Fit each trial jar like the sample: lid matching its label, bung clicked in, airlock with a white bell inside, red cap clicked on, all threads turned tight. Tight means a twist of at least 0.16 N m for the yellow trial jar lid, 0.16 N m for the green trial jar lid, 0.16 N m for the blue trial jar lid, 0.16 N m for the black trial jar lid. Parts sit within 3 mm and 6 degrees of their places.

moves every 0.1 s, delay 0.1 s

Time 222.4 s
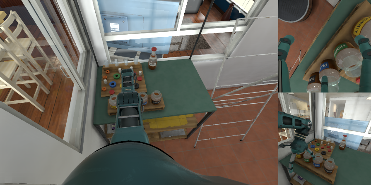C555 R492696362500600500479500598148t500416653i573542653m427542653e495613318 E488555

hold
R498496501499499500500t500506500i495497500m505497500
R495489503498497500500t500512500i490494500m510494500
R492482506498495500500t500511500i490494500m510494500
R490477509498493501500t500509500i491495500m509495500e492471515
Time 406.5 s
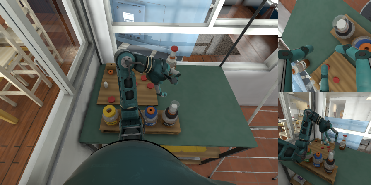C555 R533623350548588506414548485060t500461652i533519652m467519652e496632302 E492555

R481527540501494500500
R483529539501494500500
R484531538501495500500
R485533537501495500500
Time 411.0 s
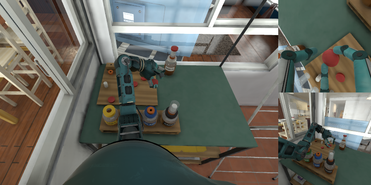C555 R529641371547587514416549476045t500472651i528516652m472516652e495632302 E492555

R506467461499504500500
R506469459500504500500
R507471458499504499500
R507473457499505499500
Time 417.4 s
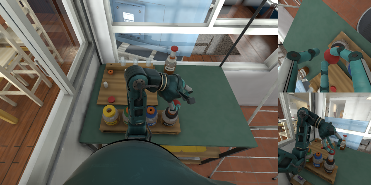C555 R546621326549587507414549487030t500478652i521512652m479512652e503639292 E492555

R499501500t500505498i494497498m505497498
R499501500t500501500i499500500m501500500
R499501500t500503499i496498499m504498499
R499501500t500498501i501500501m499500501
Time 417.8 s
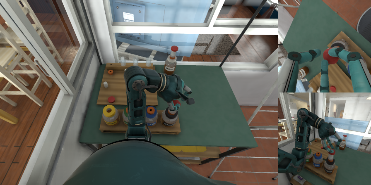C555 R545621326549587507414549486023t500481652i517510652m482510652e502639291 E492555

R499502500m500500501
R499505499
R500508499
R500512500
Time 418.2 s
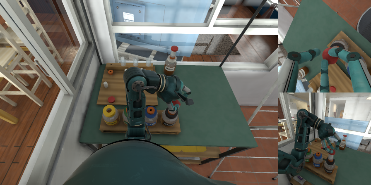C555 R545622326549587508414550487023t500479652i516509651m483510651e502640290 E492555

R500514500i502501501
R500513501i504502502m497502502
Ri506504504m494503504
R501505502i509505505m492505505
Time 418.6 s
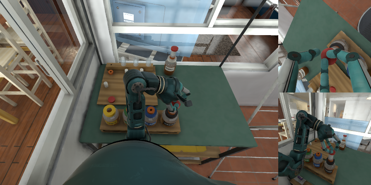C555 R545624327549587508414550487015t500479652i512507648m488507648e502641289 E492555

R501499501i510506506m490506506
R502493501i512507506m488507506
R501489500i511507505m489507505
Rm492504503
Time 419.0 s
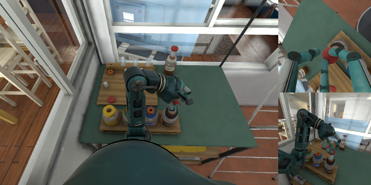C555 R545621326548587507414549486031t500479652i522513654m478512654e502639292 E492555

R500497499i498499499m502499499
Ri495497498m505497498
hold
R500499501t500497500i499500499m501500499
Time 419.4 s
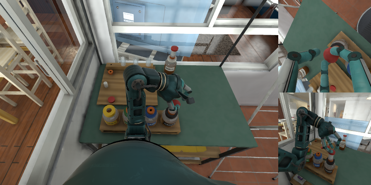C555 R545620326549587507414549486027t500479652i520511653m480511653e502639292 E492555

R500496501t500492500i506503499m494503499
R499493503t500487500i511506499m489506499
R496490516500497500500
R492489531500493499500
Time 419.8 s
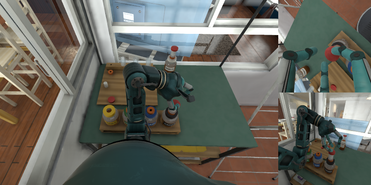C555 R544617330548587508414549485047t500468653i527516652m473516652e502636296 E492555

R489495543500488499500
R487502549501483498500
R487506551502482498500
R487509551502481498500
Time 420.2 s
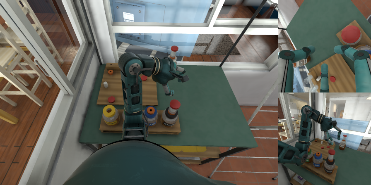C555 R539617350548586519421551467052t500466652i530517652m470517652e500633300 E492555

R487511551502481498500
R487512551502481498500
R488513551502481499500
R488515550503481499500
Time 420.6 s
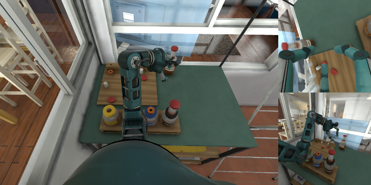C555 R533622373543584533435554447052t500466652i530517652m470517652e500632301 E492555

R488516549503481499500
R489516549503481499500
R489517550503481499500
R489518549503481499500
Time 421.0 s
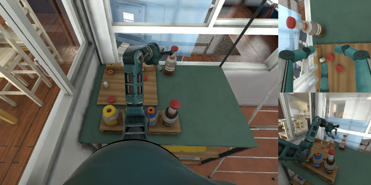C555 R527629395533583546453556432052t500466652i530517652m470517652e501630304 E492555

R489519549504481499500
R489520549504481499500
R490521548503481499500
R492521546503483500500
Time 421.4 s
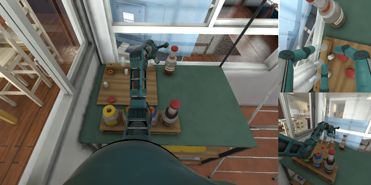C555 R522638417521581556474559424052t500466652i530517652m470517652e504625310 E492555

R494518536503489500500
R496514524502495500500
R498508511
hold
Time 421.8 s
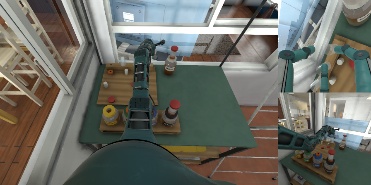C555 R520644428515580559482561423052t500466652i530517652m470517652e506618315 E492555

R501499500
hold
R500501500
R500505500e500505499
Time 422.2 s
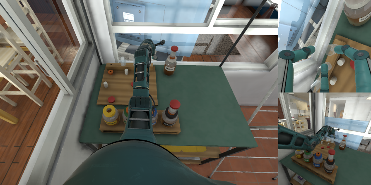C555 R520644429515579559482561423052t500466652i530517652m470517652e506618315 E492555

R500509500e501510500
R500510500e501512500
R500506500
hold
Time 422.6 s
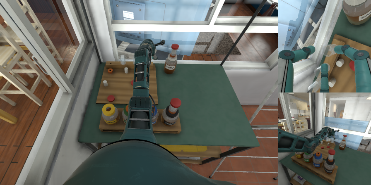C555 R520644429515579559482561423052t500466652i530517652m470517652e506618315 E492555

hold
R500500500
hold
hold
R501507506
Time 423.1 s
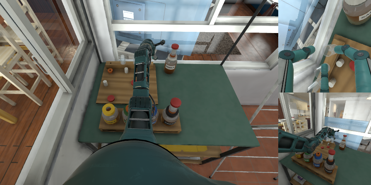C555 R520644429515579559482561423052t500466652i530517652m470517652e506618316 E492555

R502515512501499500500
R503517514
R503515513
R501509508
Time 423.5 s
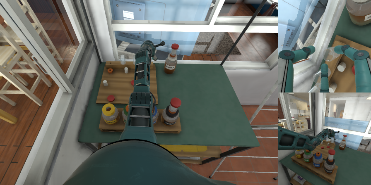C555 R521650434514579560482562423052t500466652i530517652m470517652e507611320 E492555

R500504502
hold
hold
Rt500502500i499500500m501499500
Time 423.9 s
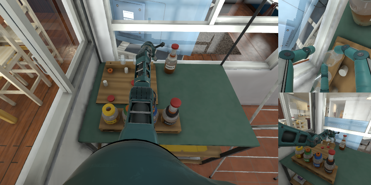C555 R521652435514579560482562423052t500466652i530517652m470517652e507610321 E492555

R500501500t500507500i495497500m506497500
Rt500510500i490494500m509495500
Rt500503499i496498499m504498499
Rt500501500i500500501m501500500
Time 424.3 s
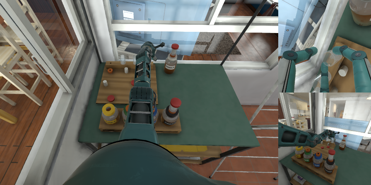C555 R521652435514579560482562423040t500474652i525514653m475515653e507610321 E492555

Rt500501500i498499500m502499500
Rt500506499i493496498m507496498
R500499500t500509497i489494496m511494496
R500494500t500508497i488493495m512493495
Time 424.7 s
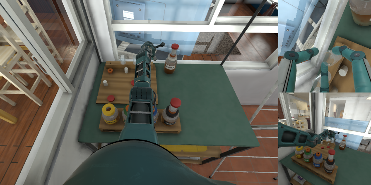C555 R521652435514579560482562423036t500478651i525514652m476514652e507610321 E492555

R500487500
R500478500
R500471498
R499470490500502500500
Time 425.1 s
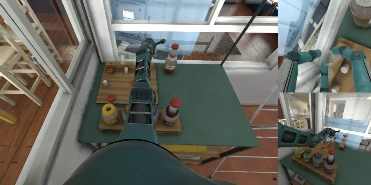C555 R521643435514579560482562423032t500483649i524514652m476514652e507611320 E492555

R498473479500505500500
R496475467500509500500
R496476458500513500500
R496477454499516500500
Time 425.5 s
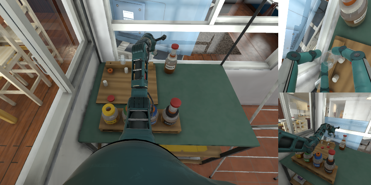C555 R520631421521578558473562426032t500483649i524514652m476514652e503621313 E492555

R496479453499517500500
R495481453499517500500
R495482453499516500500
R496482452500516500500
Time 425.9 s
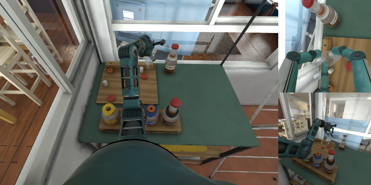C555 R518622400534579551456562435032t500483649i524514652m476514652e497628306 E492555

R496484452499517500500
R496485452499517500500
R496485452499517499500
R496486451499517499500
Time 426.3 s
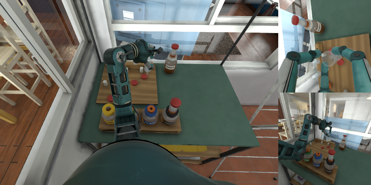C555 R517616378545579542442562447032t500483649i524514652m476514652e490630302 E492555

R496487451499517500500
R497488451499517500500
R497488450499517500500
R497489450499517500500
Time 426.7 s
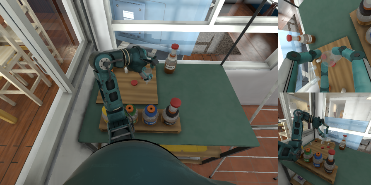C555 R515610356554579530430561463032t500483649i524514652m476514652e484631299 E492555

R496491450499517499500
R496492450499517499500
R497494452499516500500
R499498462499510500500
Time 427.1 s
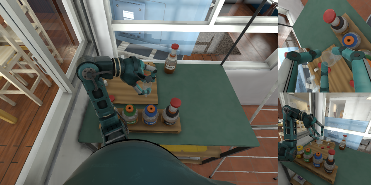C555 R514607334559579517423561480032t500483649i524514652m476514652e479632296 E492555

R501501474499505499500
R501502486
hold
hold
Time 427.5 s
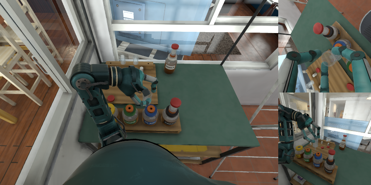C555 R514608327560579514423561482032t500483649i524514652m476514652e478634293 E492555

hold
R508501501
R515504501500500499500
R514507500
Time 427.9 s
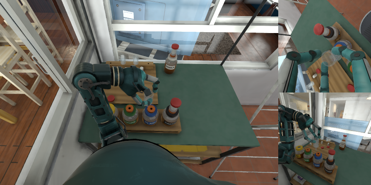C555 R518609327560579513424562482032t500483649i524514652m476514652e481635293 E492555

R510509500
R504509500
R501508500
R500508500
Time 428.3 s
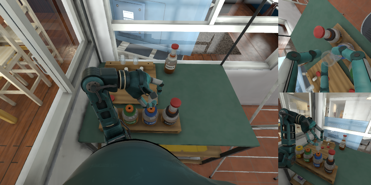C555 R520612327561578513424562482032t500483649i524514652m476514652e484637290 E492555

R500510500
R500513500
R500517500
R500518500
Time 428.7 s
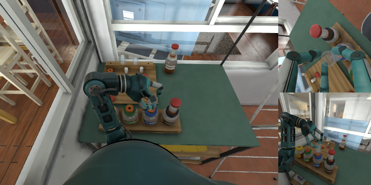C555 R520618327561578513424562482032t500483649i524514652m476514652e486641285 E492555

R500517500
R500510500
R500503500
hold
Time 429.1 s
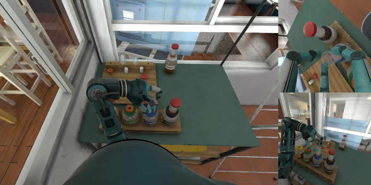C555 R520623327561578513424562482032t500483649i524514652m476514652e488642282 E492555

hold
R500501500t500498500i490494496m510494496
R500502500t500492502i497498498m503498498
Rt500485503i504502500m496502500
Rt500484503i507504501m493504501
Ri507504501m493504501
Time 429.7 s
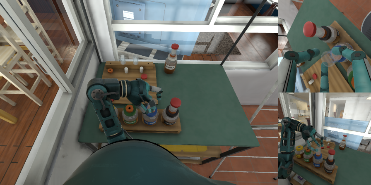C555 R520623327561578514424562482042t500472652i526515652m474515652e488643281 E492555

hold
Ri502501500m498501500
hold
R500498500
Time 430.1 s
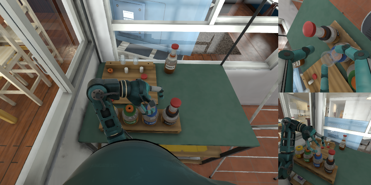C555 R520623327561578513424562482056t500464653i531518653m469518653e488643281 E492555

R500488500
R499479502
R492480515500497500500
R484487529500494500500
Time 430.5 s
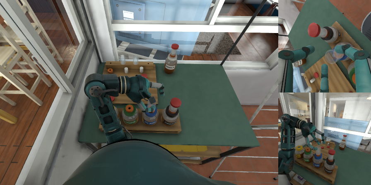C555 R519617330560578515424562481056t500464653i531518653m469518653e485639288 E492555

R479497540499489500500
R476504545500485501500
R475510546500484501500
R476513546500484501500
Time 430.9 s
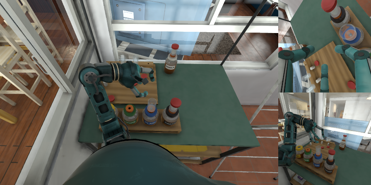C555 R508618349556579525429561466056t500464653i531518653m469518653e481635292 E492555

R476516547501483502500
R476518547501483502500
R477520546500483501500
R478521545500483501500
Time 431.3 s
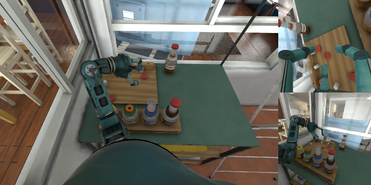C555 R498625370548580537438560449056t500464653i531518653m469518653e481633295 E492555

R479523544500483502500
R480524544500483502500
R481526544500483502500
R481528544501483502500
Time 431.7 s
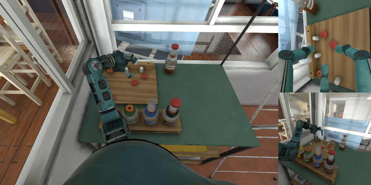C555 R488636390536581546452558434056t500464653i531518653m469518653e482631299 E492555

R483530543501483501500
R485532542500483501500
R489534541500484501500
R492536538500485501500
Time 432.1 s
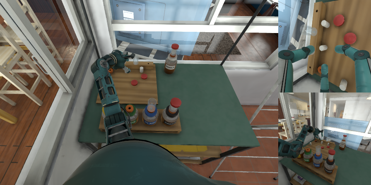C555 R481649408523582552469557424056t500464653i531518653m469518653e484627304 E492555

R496531529500489501500
R500522519
R501511509501498501500
R500504502
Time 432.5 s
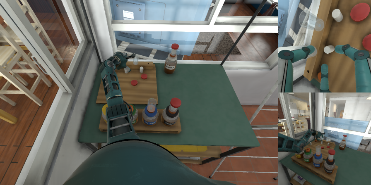C555 R480659417518582554476557421056t500464653i531518653m469518653e485622309 E492555

hold
hold
R502509506t500503500i497498500m503498500
R503518512501500500500t500505500i495497500m505497500
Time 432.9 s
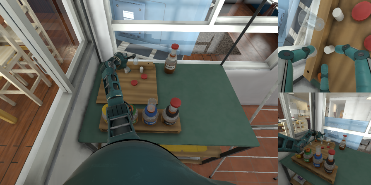C555 R481661419517582554476557421055t500465653i531518653m469518653e485621310 E492555

R504519513t500505500
R503515511t500505500i495497500m505497500
R502508506t500502499i498499499m502499499
Rt500505499i493496498m507496498
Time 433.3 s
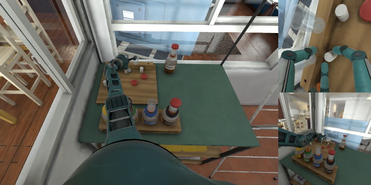C555 R482667423517582555476558422042t500471652i526515652m475515652e485614316 E492555

Rt500501500i499499500m501499500
Rt500504499i495497499m505497499
Rt500501501i500500501m500500501
R499501500t500506501i495497501m505497501
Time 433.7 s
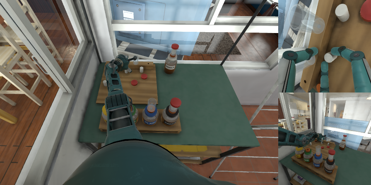C555 R482667423517582555476558422034t500474652i522512652m479512652e485614316 E492555

R499502500t500507501i495497501m505497501
Rt500503499i495497499m505497499
Rt500505498i492496497m508496497
Rt500503498m507496496
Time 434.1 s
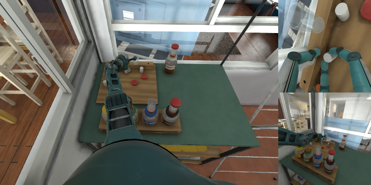C555 R482668423517582555476558422026t500480652i519511652m481511653e484614316 E492555

Rt500505499i492495497m508495497
Rt500503499
R500499500
R500495500
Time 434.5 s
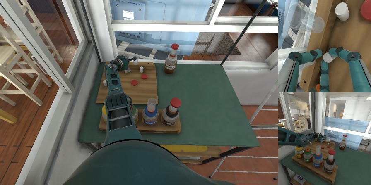C555 R482668423517582555476558422022t500484650i518510653m482510653e484614316 E492555

R501490499
R503480492500502500500
R505473483500505500500
R507468473500509500500
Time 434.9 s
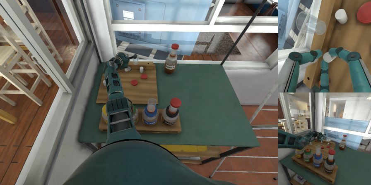C555 R483660419519582555473558423021t500485650i518510653m482510653e485621311 E492555

R510465465500514500500
R511466462499516500500
R511467461499516500500
R512469460499516499500
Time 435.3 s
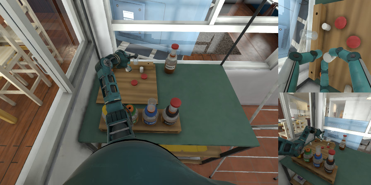C555 R488645403529582549457557430021t500485650i518510653m482510653e484628303 E492555

R513470458499517499500
R513470458500517500500
R513472458500517500500
R514473457499517499500
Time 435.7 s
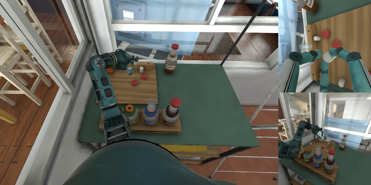C555 R494632384540582541441557443021t500485650i518510653m482510653e482630299 E492555

R513474457499517499500
R514475456499517499500
R514475456499517499500
R514476455499517500500
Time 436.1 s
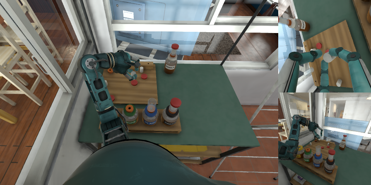C555 R500621365549582530430557458021t500485650i518510653m482510653e479631298 E492555

R515478455499517500500
R515479454499517499500
R515481453500517499500
R516483453500517499500
